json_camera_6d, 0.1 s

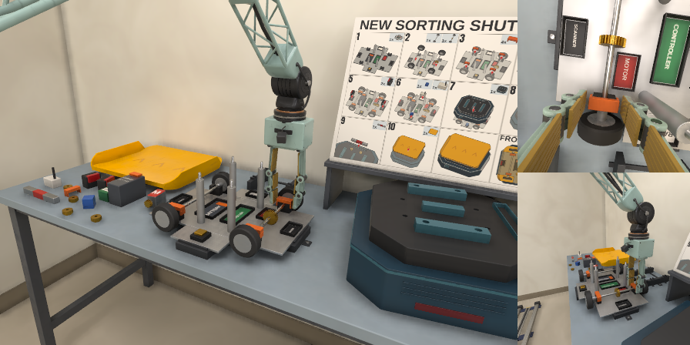R 79 74 1068, -3 94 34, -89 -18 42, 61. Base. Camera 510, 3 -94 -34
{"arm": {"position": [0.079, 0.074, 1.068], "rotation": [-0.461, 0.294, -0.838, -0.887, -0.181, 0.424], "gripper": 0.061}, "base": [0.000, 0.000, 0.000]}

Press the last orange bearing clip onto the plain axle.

{"arm": {"position": [0.080, 0.059, 1.063], "rotation": [-0.461, 0.294, -0.837, -0.887, -0.180, 0.425], "gripper": 0.061}, "base": [0.000, 0.000, 0.000]}
